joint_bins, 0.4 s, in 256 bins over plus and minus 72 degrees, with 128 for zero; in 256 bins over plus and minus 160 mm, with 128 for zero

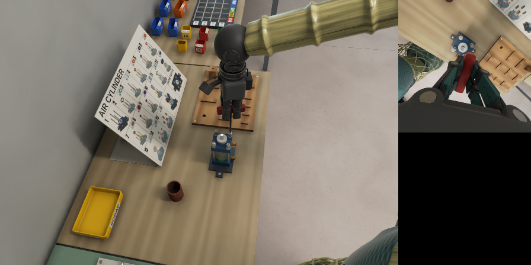R joints 170 15 15 107 -18 -67 163, 633 -203 250, 0 1 -100, 59 -81 -1, 16. Torso joints 453. Base. Camera 403 276 921, 33 -46 -83, -86 -51 -7

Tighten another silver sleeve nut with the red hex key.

128 131 131 126 125 125 119 0 128 128 128 128
